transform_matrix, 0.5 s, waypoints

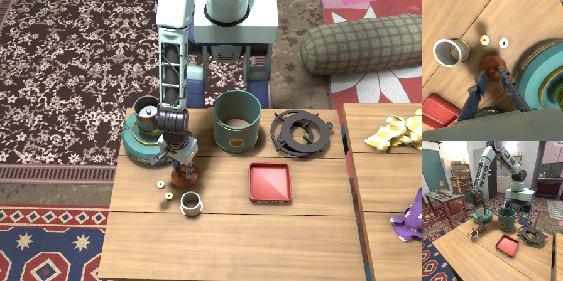R 502 -127 55, 0 0 -100, -48 -88 0, 33. Base. Camera 1042 11 1134, -51 -4 -86, -4 100 -3
matrix: 0.876 -0.483 -0.005 0.502 -0.483 -0.876 -0.003 -0.127 -0.003 0.004 -1.000 0.055; gripper: 0.033
base: 0.000 0.000 0.000

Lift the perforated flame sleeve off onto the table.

matrix: 0.876 -0.482 -0.002 0.492 -0.482 -0.876 -0.004 -0.136 0.001 0.004 -1.000 0.160; gripper: 0.062
